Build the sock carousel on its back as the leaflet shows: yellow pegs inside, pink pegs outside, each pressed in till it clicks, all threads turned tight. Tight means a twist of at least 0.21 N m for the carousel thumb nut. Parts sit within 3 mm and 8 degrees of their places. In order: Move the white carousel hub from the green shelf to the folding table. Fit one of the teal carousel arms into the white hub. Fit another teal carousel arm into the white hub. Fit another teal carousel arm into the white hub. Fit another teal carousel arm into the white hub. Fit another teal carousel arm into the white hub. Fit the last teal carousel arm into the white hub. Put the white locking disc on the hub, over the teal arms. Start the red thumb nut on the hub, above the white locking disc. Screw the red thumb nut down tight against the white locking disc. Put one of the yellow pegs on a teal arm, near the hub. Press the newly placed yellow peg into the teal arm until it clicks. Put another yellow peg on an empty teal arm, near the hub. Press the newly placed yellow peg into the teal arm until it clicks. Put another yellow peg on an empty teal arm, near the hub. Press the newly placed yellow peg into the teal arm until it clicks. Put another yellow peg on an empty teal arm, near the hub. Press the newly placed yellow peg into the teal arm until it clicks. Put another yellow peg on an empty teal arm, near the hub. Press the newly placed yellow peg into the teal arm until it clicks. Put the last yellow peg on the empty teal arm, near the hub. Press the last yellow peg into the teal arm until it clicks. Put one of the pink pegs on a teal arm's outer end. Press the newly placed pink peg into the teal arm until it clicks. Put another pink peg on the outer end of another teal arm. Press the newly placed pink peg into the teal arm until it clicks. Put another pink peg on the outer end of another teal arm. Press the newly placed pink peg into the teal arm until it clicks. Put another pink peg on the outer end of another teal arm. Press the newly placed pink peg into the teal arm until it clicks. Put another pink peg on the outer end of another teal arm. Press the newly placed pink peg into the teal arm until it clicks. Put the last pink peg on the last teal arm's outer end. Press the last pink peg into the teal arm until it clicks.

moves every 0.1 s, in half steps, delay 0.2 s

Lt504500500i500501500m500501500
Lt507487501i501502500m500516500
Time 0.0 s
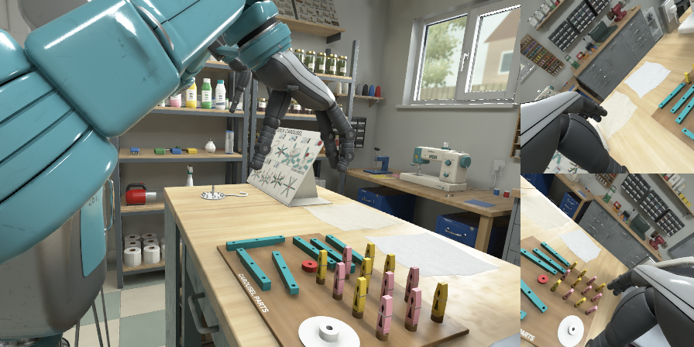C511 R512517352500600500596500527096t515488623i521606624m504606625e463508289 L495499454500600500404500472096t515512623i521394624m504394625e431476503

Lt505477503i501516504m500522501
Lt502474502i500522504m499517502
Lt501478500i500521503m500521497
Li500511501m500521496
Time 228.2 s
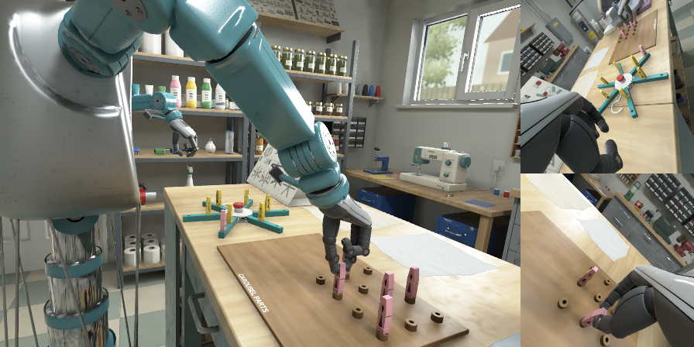C511 R537562371497600498592504539000t515535624i516558625m507543574e470468328 L434543523500600500407500538007t517469607i518438608m506456574e345499557

R490414524m500500497e466478482
R478426548502496500500t501515495m500500497
R465458580500494500500m500500497
R457484604500492500500
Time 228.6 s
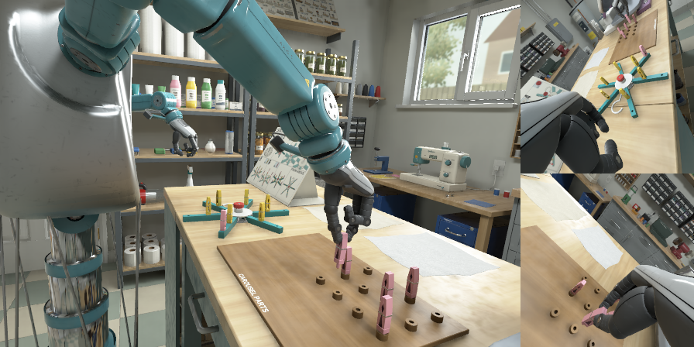C511 R535546375497600498592503540000t516537624i517558625m507543570e464463325 L434543523500600500407500538007t517469607i518438608m506456574e345498557

R453496616502490498500t502515495m500500497
R451500616502490498500
R449500616502492500500t503515495m500500497
R449500616502492500500
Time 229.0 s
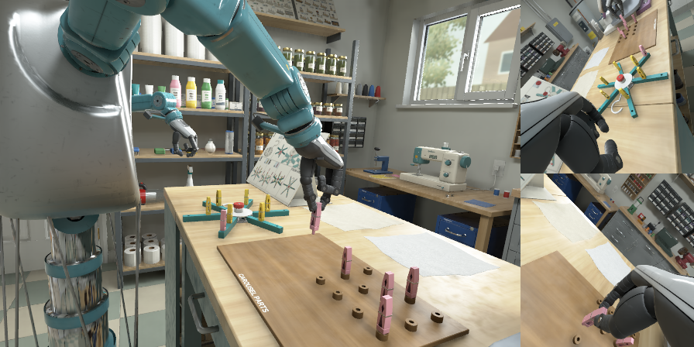C511 R525542397498600499589502545000t515537624i517558625m507543566e471468329 L434543523500600500407500538007t517469607i518438608m506456574e345498557

R447500616502490498500
R445500614500490498500m500501499
R441500612500490498500
R439500612502490500500e563552594
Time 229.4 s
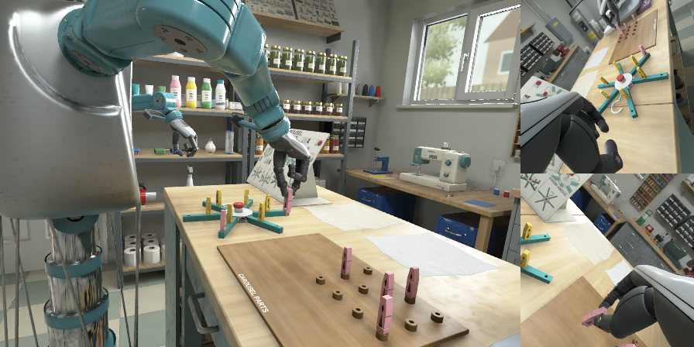C511 R514542422499600499586501551000t515537624i517558625m507543564e485479341 L434543523500600500407500538007t517469607i518438608m506456574e345498557

R437500610502490500500e557548606
R435500608500490498500e549548616
R431502607502490498500e537548624
R429500605502490498500
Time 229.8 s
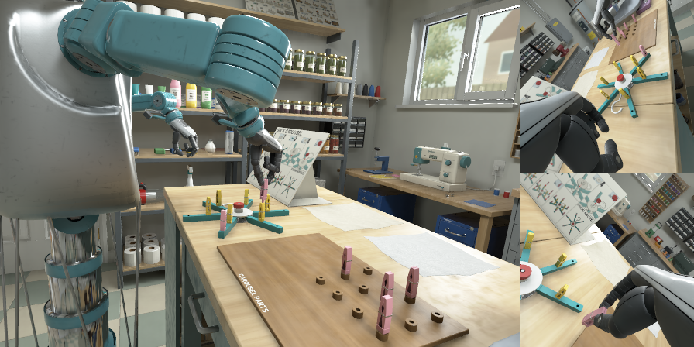C511 R500542446500600500582500557000t515537624i517558625m507544563e497490363 L434543523500600500407500538007t517469607i518438608m506456574e345498557

R427500603502490500500t504515495m500501499
R425500603502490500500
R423500601500490498500e489524632
R421500599502490498500e479516628
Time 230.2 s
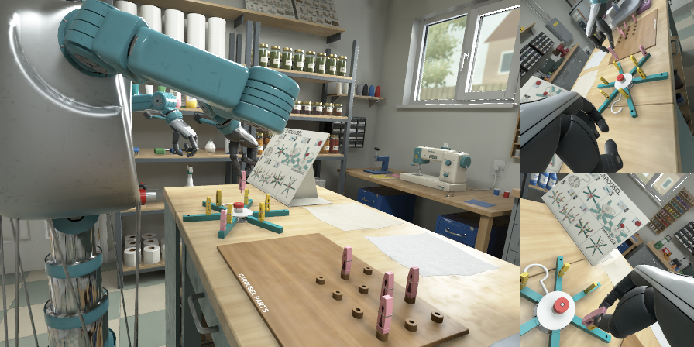C511 R485542469501600501578499563000t516537624i517558625m507545563e500500391 L434543523500600500407500538007t517469607i518438608m506456574e345498557

R421500599502492498500e469514622
R425502597502492500500e459514614
R435514584502492500500e457512590
R446530566502492498500
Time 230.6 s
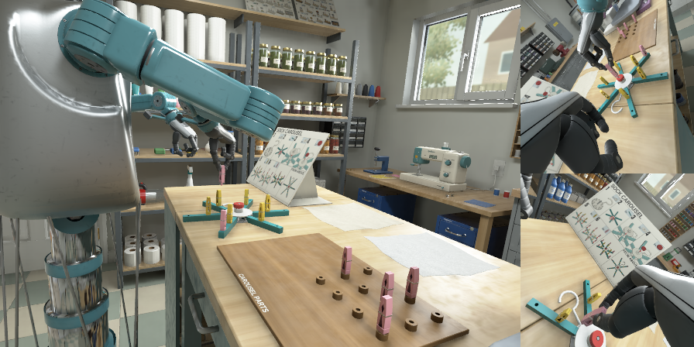C511 R468543490502600502573497568000t517537624i517558625m507545562e493503418 L434543523499600500407500538007t517469607i518438608m506456574e345498557

R468544538
R488554514
R498560500
R500556498
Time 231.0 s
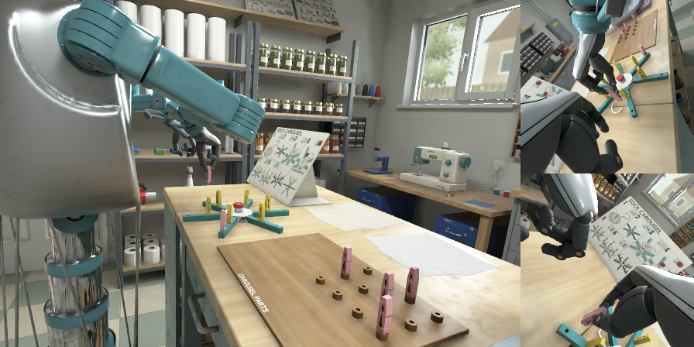C511 R458550502503600502571496571000t517537624i517558625m507545562e486507427 L434543523500600500407500538007t517469607i518438608m506456574e345498557

R502536500
hold
hold
hold
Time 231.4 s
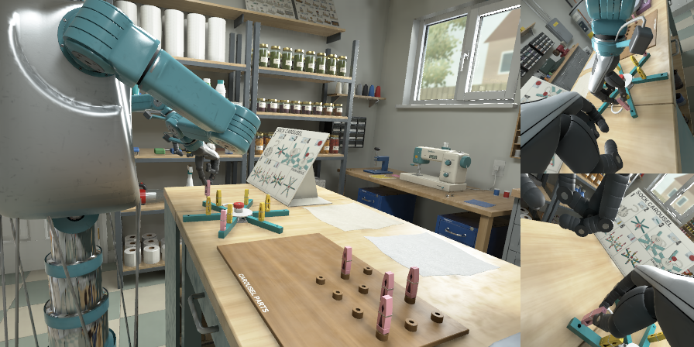C511 R458559502503600502570496571000t517537624i517558625m507545562e485511425 L434543523500600500407500538007t517469607i518438608m506456574e345498557

hold
R498504498500492498500
R498510496498486496500e510492494
R500512496498490496500
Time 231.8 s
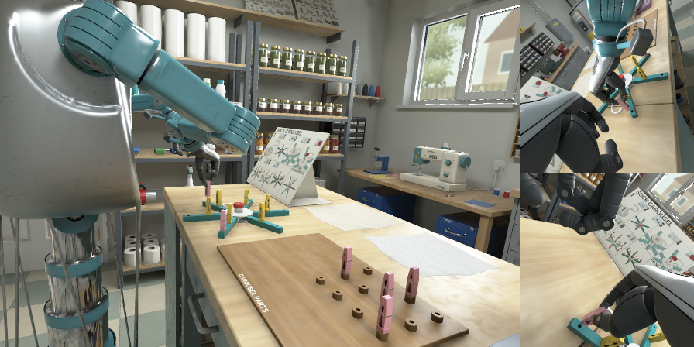C511 R458560502503600503569496572000t517537624i517558625m507545562e485511425 L434543523500600500407500538007t517469607i518438608m506456574e345498557

R500512498500496498500
R498514500
R500514500
R500516500
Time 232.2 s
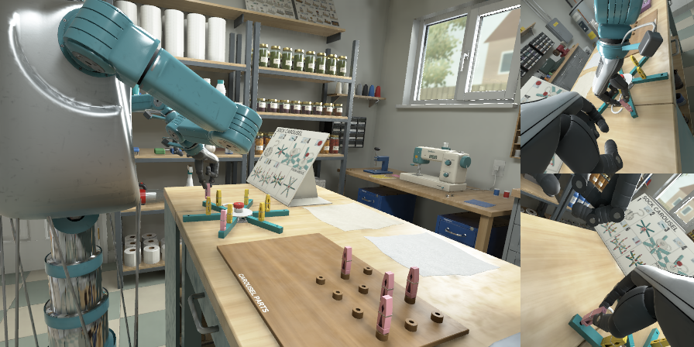C511 R458562502505600503565495576000t517537624i517558625m507545562e486511424 L434543523500600500407500538007t517469607i518438608m506456574e345498557

R500518500
R500514498
hold
hold
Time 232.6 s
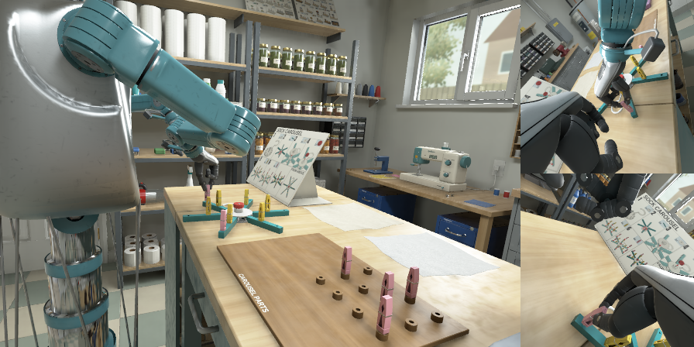C511 R458563502505600503565494576000t517537624i517558625m507545562e485511424 L434543523500600500407500538007t517469607i518438608m506456574e345498557

hold
R500506498t501507497i501492497
R500502498498498502500t501500500i500499500
Rt500499500i500501500
Rt500499500i500502500
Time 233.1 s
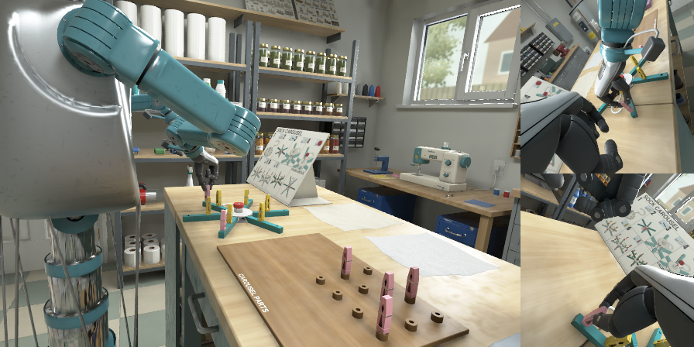C511 R458563502505600503565495576000t517537624i517559625m507545562e486511424 L434543523500600500407500538007t517469607i518438608m506456574e345498557

Rt500498500i500502500
R500498502500502500500t500497500i500502500
R500484504494502506500t499493500i499506500m500499504
R498470504490502514500i499505500m500498507
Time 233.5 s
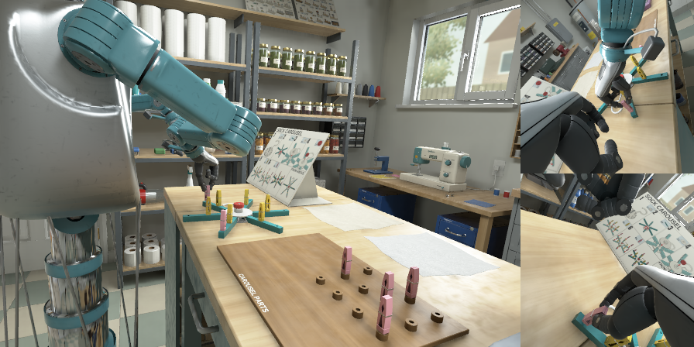C511 R458564502504600502565496576004t517534624i517561625m507545562e486511424 L434543523500600500407500538007t517469607i518438608m506456574e345498557

R494468498t499496500i499503500m500499508
R490476490498500504500t499498500i499501500m499499507
R488488486m499500505
R488498486m500500502
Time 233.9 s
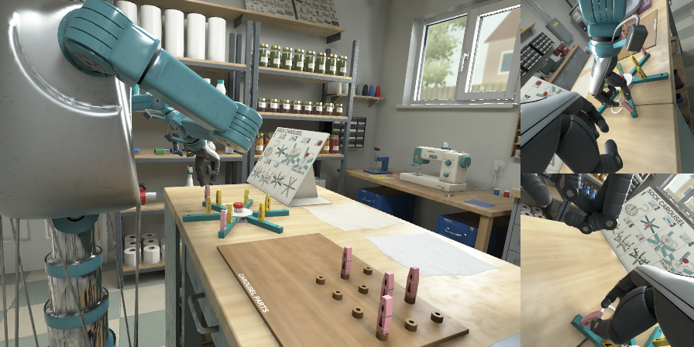C511 R457558501498600498566503575011t516528624i516566625m507543570e486509425 L434543523500600500407500538007t517469607i518438608m506456574e345498557

R492508492m500501502e502500500
R498512498
R500514500m500500501
R500516498
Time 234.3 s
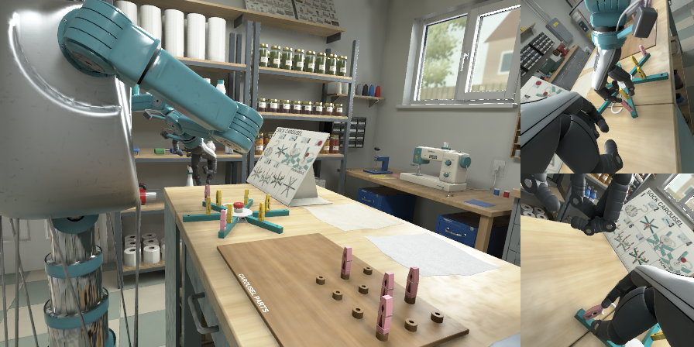C511 R455558499498600498566503575012t516528624i516566625m506544574e487509424 L434543523500600500407500538007t517469607i518438608m506456574e345499557

R500522496i499501500
R500524496
R500522496i499504501
Ri499505501
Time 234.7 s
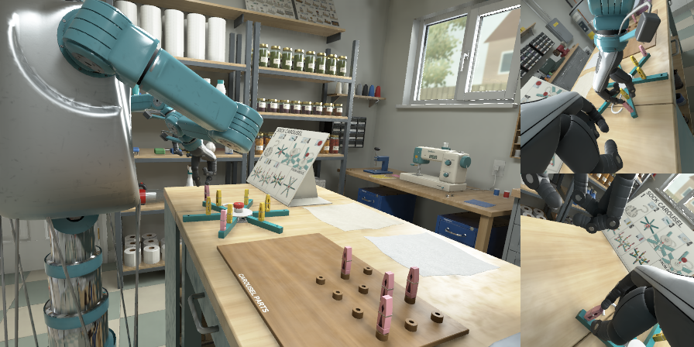C511 R455560499498600499565502576011t516528624i516563624m506543574e486510424 L434543523500600500407500538007t517469607i518438608m506456574e345498557

R500516496i499506502
hold
R500514496i499506502
R500504496i499506502
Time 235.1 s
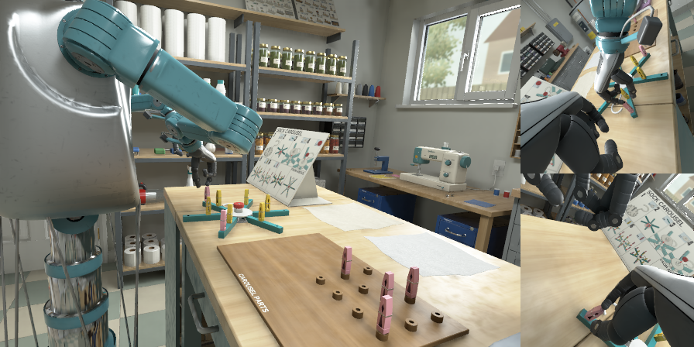C511 R455560500498600499565502576011t516528624i515564624m506543574e486510424 L434543523500600500407500538007t517469607i518438608m506456574e345498557

R506492490i499506502
R526476468496504502500i499505501
R548466442498506500500i500501500
R563476422500508500500i500497499e543476418
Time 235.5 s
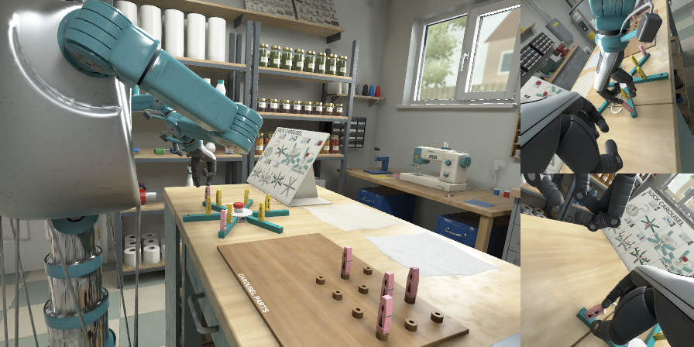C511 R456559498498600498566503575014t516528624i515569627m506543574e488509422 L434543523500600500407500538007t517469607i518438608m506456574e345499557

R573492409500512500500e541476400
R577502405498512500500i500497499e533480388
R575504405498512500500e525478384
R575502405500512500500e515472382
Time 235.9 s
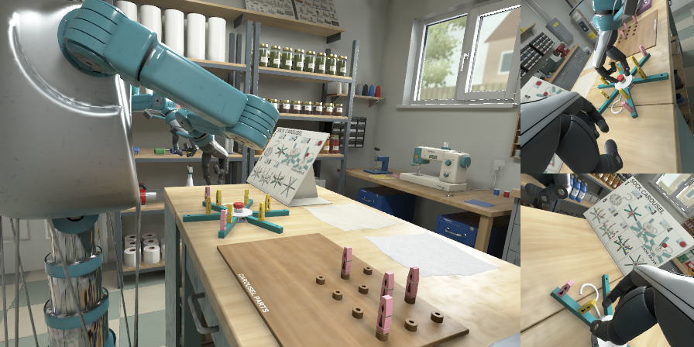C511 R470554481498600498571503570013t516527624i515567626m506543574e497505401 L434543523500600500407500538007t517469607i518438608m506456574e345498557

R577502405500512500500e505466380
R577504405498510500500
R575504405498512500500
R575502405500512500500
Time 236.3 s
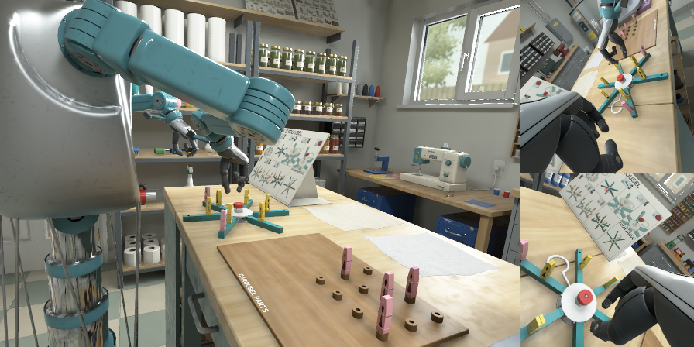C511 R487555460497600498577503564012t516527624i515566625m506543574e499498375 L434543523500600500407500538007t517469607i518438608m506456574e345498557

R577502405500512500500
R577502405500512500500
R575504405500512500500
R575504405500512500500
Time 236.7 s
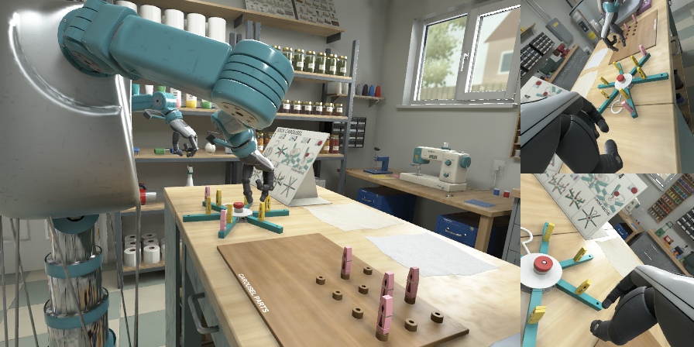C511 R504555440497600498582503557012t516527624i515566625m506543574e492489353 L434543523500600500407500538007t517469607i518438608m506456574e345498557

R577502405500510500500
R577502405500510500500
R577502405500512500500
R577502405498512500500
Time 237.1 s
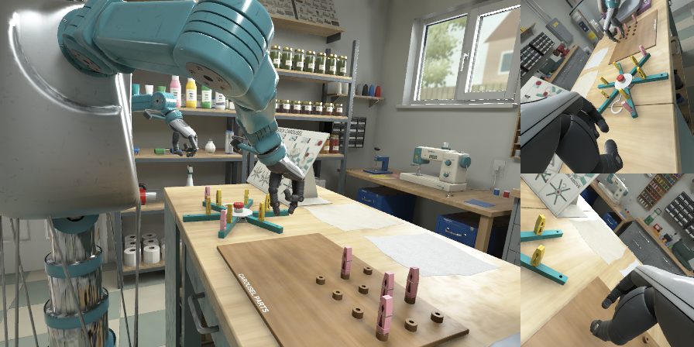C511 R520556419497600499586504550012t516527624i515566625m506543574e484480340 L434543523500600500407500538007t517469607i518438608m506456574e345498557

R575502405498512500500
R575502405500512500500
R571502411500512498500
R546500444
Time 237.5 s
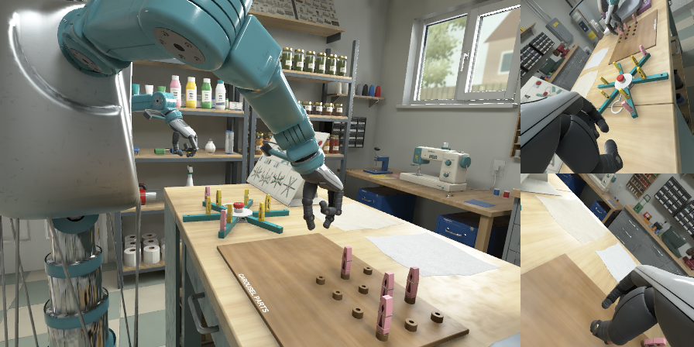C511 R537557399496600498590504542012t516527624i515566625m506543574e479475335 L434543523500600500407500538007t517469607i518438608m506456574e345498557

hold
hold
hold
R500502500
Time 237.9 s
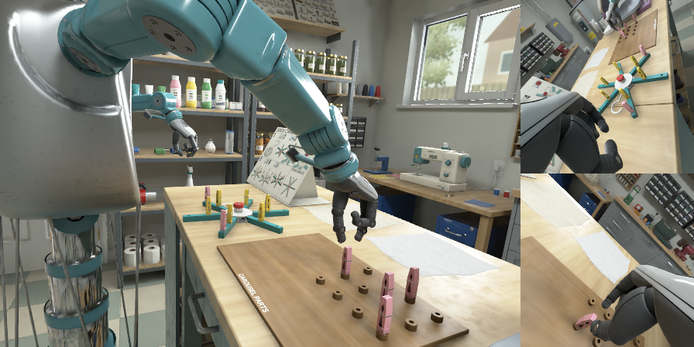C511 R545557389497600499592503539012t516527624i515566625m506543574e478474334 L434543523500600500407500538007t517469607i518438608m506456574e345498557

hold
R500504500
R498512500
R500524500
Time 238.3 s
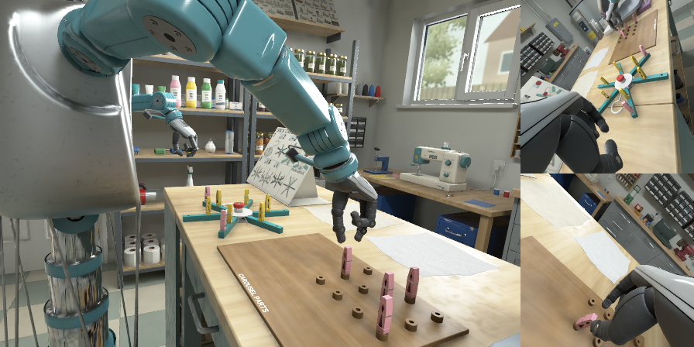C511 R545557389497600498592503539012t516527624i515566625m506543574e479475334 L434543523500600500407500538007t517469607i518438608m506456574e345498557

R500534502
R500530502
R500516500
hold
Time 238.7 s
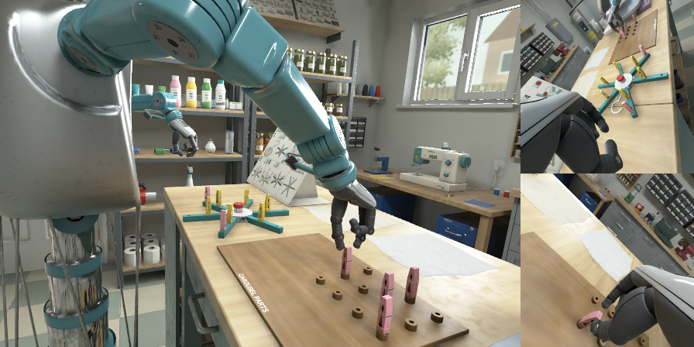C511 R545562389497600498592504539012t516527624i515566625m506543574e480477336 L434543523500600500407500538007t517469607i518438608m506456574e345498557

hold
R500500500500498500500t499502500i500497500
Rt499504500i500495500
Rt500504500
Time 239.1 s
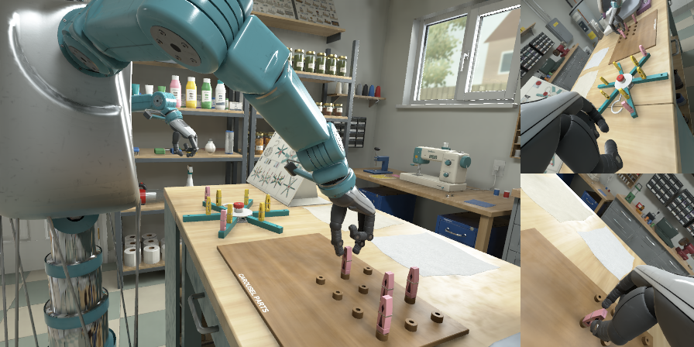C511 R545564389497600498592503539012t515528624i515566625m506543574e480477336 L434543523500600500407500538007t517469607i518438608m506456574e345498557

Rt500504500i501495500
Rt500503500i501495500
Rt500503500i501495500
Rt500504500i500495500
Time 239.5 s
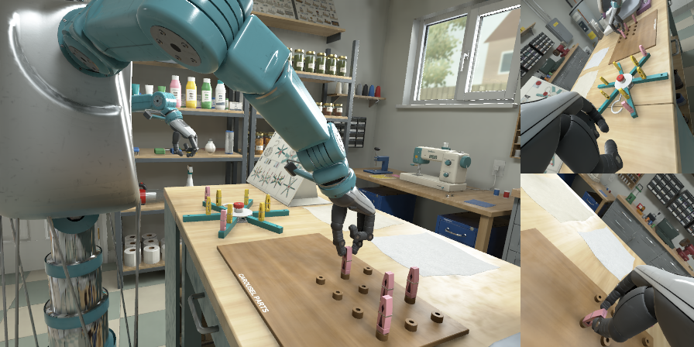C511 R545564389497600498592503539004t515532624i516560626m506543574e480477336 L434543523500600500407500538007t517469607i518438608m506456574e345498557

R500498500t500499500i500499500
R500492500t501506498i501493497m500500499
R500478500t501512496i502487495m500500497
R500448500t502517494i503484493
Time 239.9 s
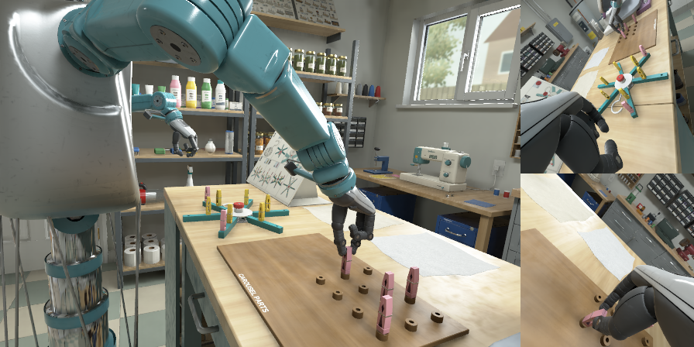C511 R545563389497600498592504539002t515533624i516557626m506543574e480477336 L434543523500600500407500538007t517469607i518438608m506456574e345498557

R498422504500502500500i503486494m500500497
R490416522500504500500i503485494m500500497
R482426544500506500500m500500497
R471454576500512500500m500500497
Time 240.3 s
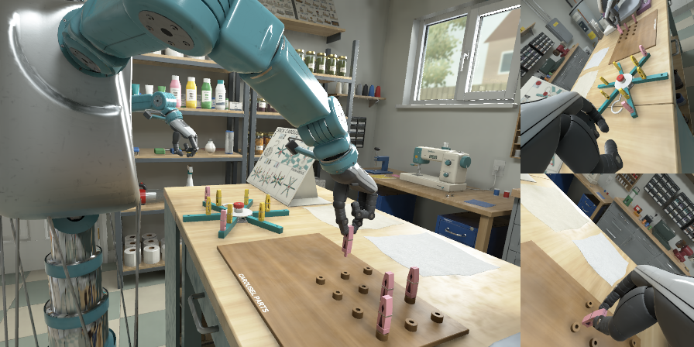C511 R544549391497600498592503538000t515535624i517556625m506544570e477472333 L434543523500600500407500538007t517469607i518438608m506456574e345498557

R461482602502516500500
R455496614502516498500m500500497
R455500614500516498500e558538566
R455500614500518498500e563538582
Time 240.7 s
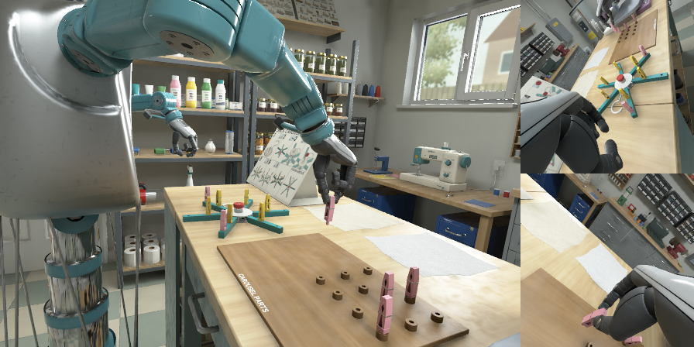C511 R536542411498600500596502528000t515535623i518556625m506544567e483477339 L434543523500600500407500538007t517469607i518438608m506456574e345498557

R455498616500518498500m500500497e563538596
R453502616500518500500
R455500614500518498500
R455500614500516498500t503515495m500501499
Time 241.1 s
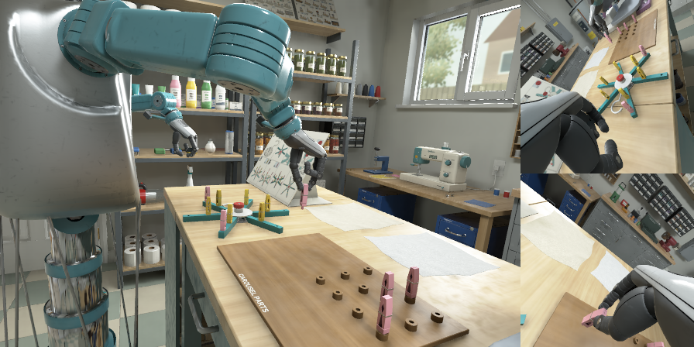C511 R526542436499600500599501515000t515535623i518556625m507544564e496486359 L434543523499600500407500538007t517469607i518438608m506456574e345498557

R453502614500516498500
R453500614500518498500e515524636
R453500614500518498500e501518640
R453500614500516498500e487516638
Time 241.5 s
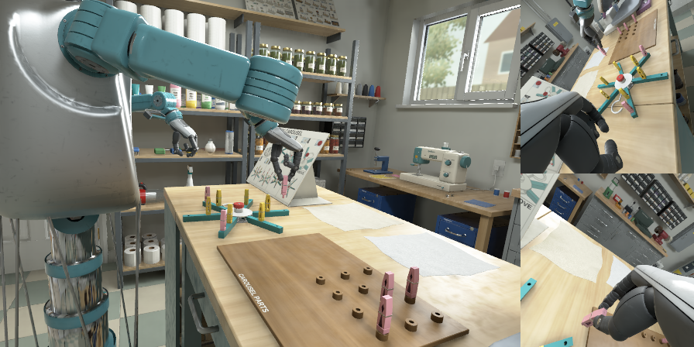C511 R516542460500600500600500502001t515535624i518556625m507545563e502493387 L434543523500600500407500538007t517469607i518438608m506456574e345498557

R453502614500516498500e473514636
R453500616500516498500e461508634
R453500616500516498500e451498630
R453500614500516498500e441480626
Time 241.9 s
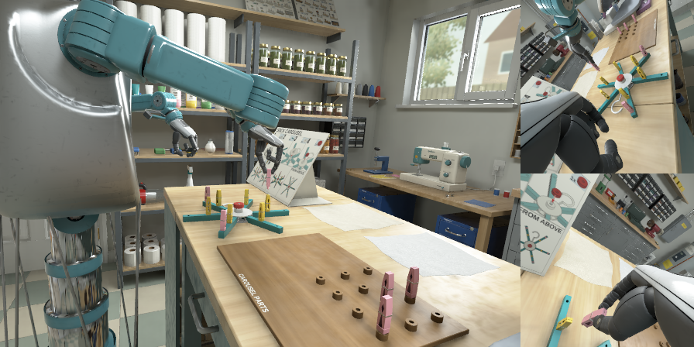C511 R506543485502600499599498489001t515535624i518556625m507545563e496496417 L434543523500600500407500538007t517469607i518438608m506456574e345498557

R455502610502516498500e429478619
R461516594502514498500e427484597
R471534572502510498500e431494579
R484546540e454504544
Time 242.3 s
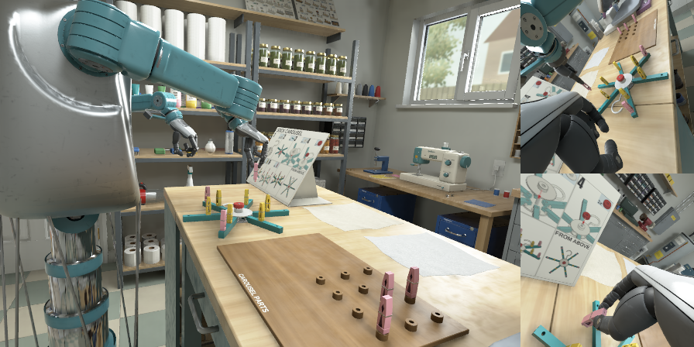C511 R496544508503600499597497477001t515535624i518556625m507545563e481492442 L434543523500600500407500538007t517469607i518438608m506456574e345498557

R496554516
R502558502502500500500
R500554500
R500534500
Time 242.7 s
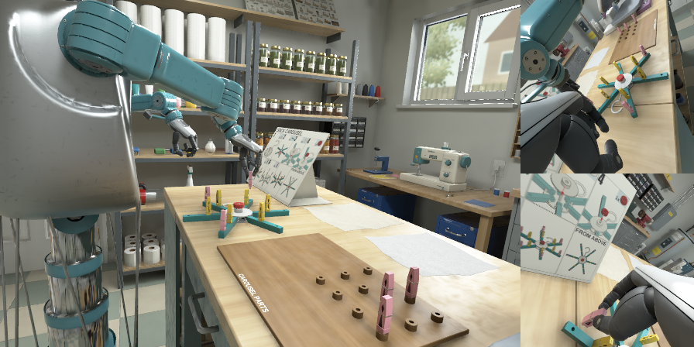C511 R494555514503600499597497475001t515535624i518556625m507545563e473495449 L434543523500600500407500538007t517469607i518438608m506456574e345498557

R500512500
hold
hold
R502506500496506500500t504515495i501485494
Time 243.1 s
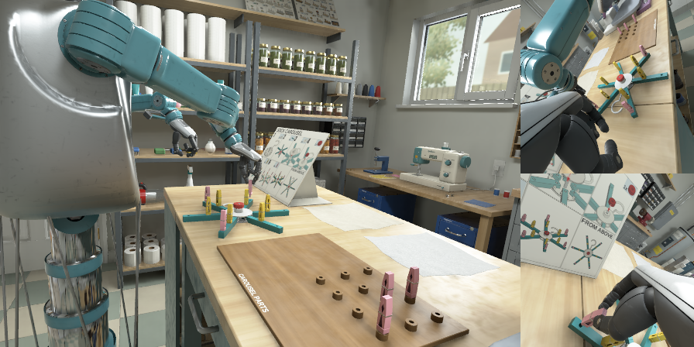C511 R494559514503600500597497475001t515535624i518556625m507545563e472497449 L434543523500600500407500538007t517469607i518438608m506456574e345498557

R502512500494512500500
R498514500
R498512500
R502512500
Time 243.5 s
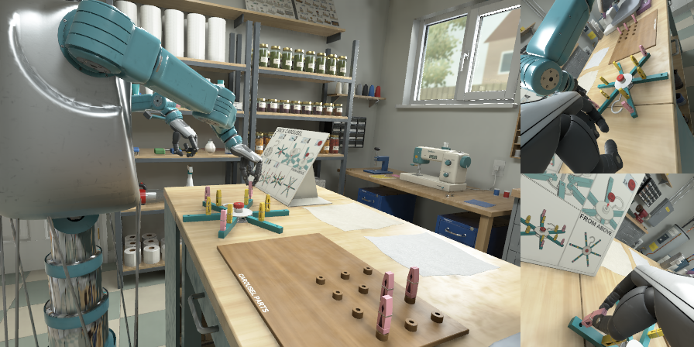C511 R494561514503600497595496470001t517535624i516556625m507545563e468498451 L434543523500600500407500538007t517469607i518438608m506456574e345498557

R502514500
R500516500
R498518498t500515495
R500516498
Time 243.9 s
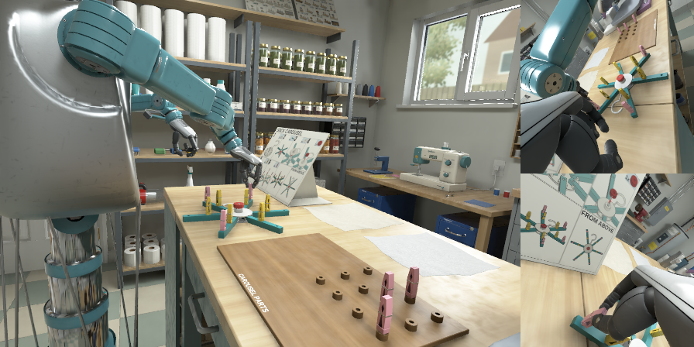C511 R494563514503600497595496470000t518535624i516556625m507545563e467499452 L434543523500600500407500538007t517469607i518438608m506456574e345498557

hold
hold
hold
R498510498498492500500
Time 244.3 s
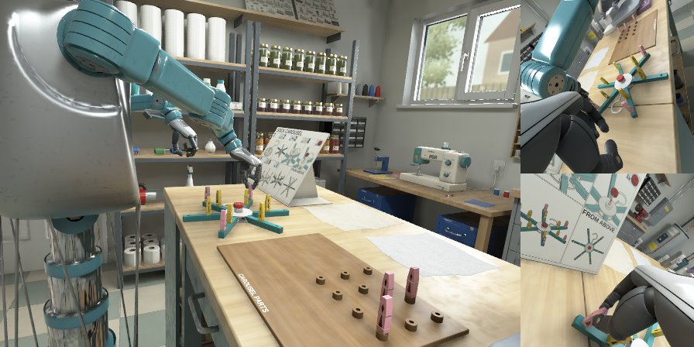C511 R494564514504600497595496470000t517535624i516556625m507545563e466499452 L434543523500600500407500538007t517469607i518438608m506456574e345498557

R500508496498484500500
R500506496500480500500
R500506498500482502500
R500506498498488502500
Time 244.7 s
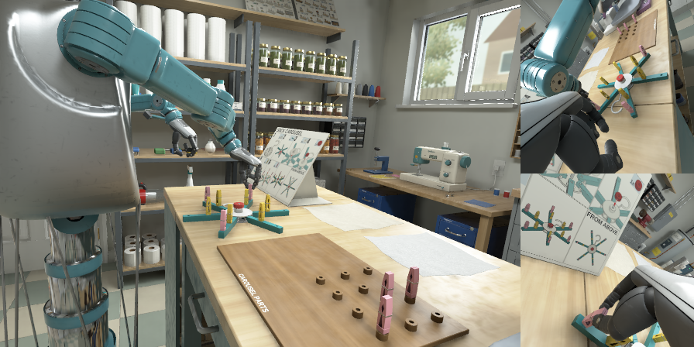C511 R494564514504600497598495479000t517535624i516556625m507545563e470499449 L434543523500600500407500538007t517469607i518438608m506456574e345498557

hold
hold
R500506500500500500500
Rt499511497i502488496
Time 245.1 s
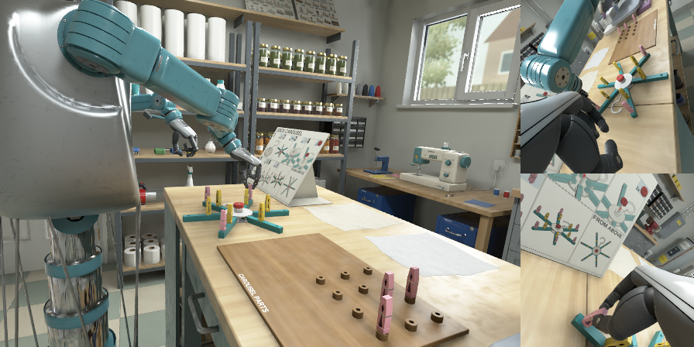C511 R494564514504600497599496484000t517535624i516556625m507545563e472500448 L434543523500600500407500538007t517469607i518438608m506456574e345498557

R500504500t500504499i501496499
R500502498500498500500t500499500i500501500
Rt500499500i500501500
Rt500498500i499501500
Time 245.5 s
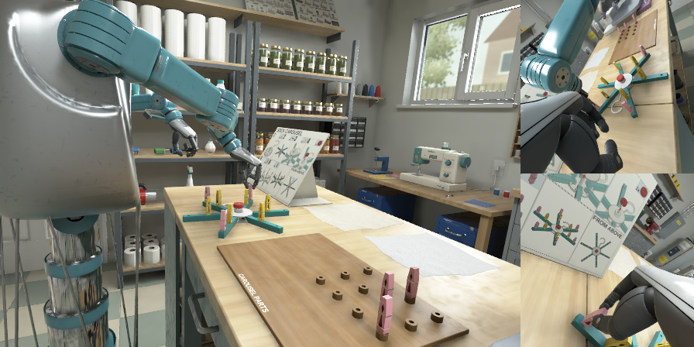C511 R494563514504600497599495484002t517534624i516558626m507545563e472500448 L434543523500600500407500538007t517469607i518438608m506456574e345498557

Rt500498500i499502500
R500498500500502502500t500494500i499507500m500500502
R500484502504502510500t499494500
R498468502508500514500t499496500i500506500m500499507
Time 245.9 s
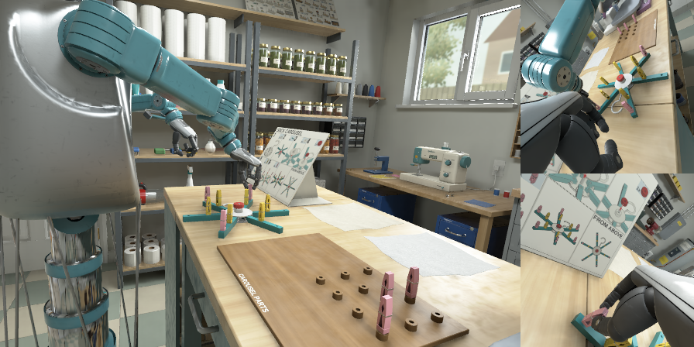C511 R494564513504600497599496484006t517531624i515560625m507545563e472500447 L434543523500600500407500538007t517469607i518438608m506456574e345498557

R492468500506500510500m500499504
R486476502i500501500m500499507e508484500
R480488504m500500505
R480498504m500500505
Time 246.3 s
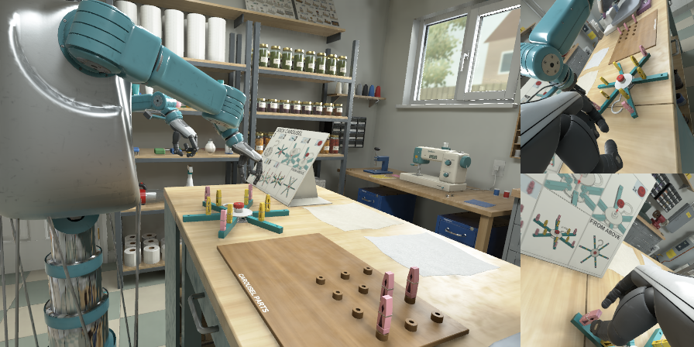C511 R492558514497600501599503484013t516527624i515566626m507543569e476497446 L434543523500600500407500538007t517469607i518438608m506456574e345498557

R488508502
R496512500
R500514500
R500516500
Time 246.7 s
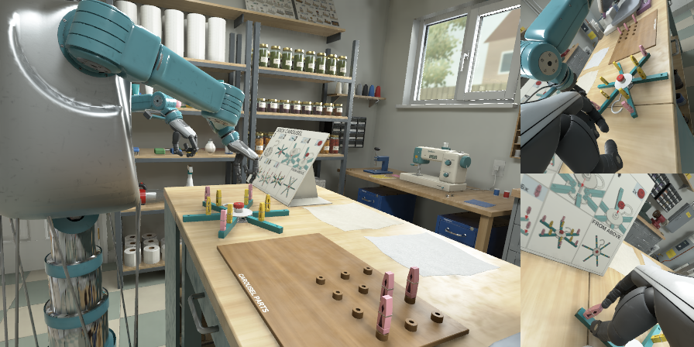C511 R490559514497600501599503484013t516527624i515566625m507543574e475497446 L434543523500600500407500538007t517469607i518438608m506456574e345498557

R500520498
R500524498i499503501
Ri499505501
R498516498i499506501
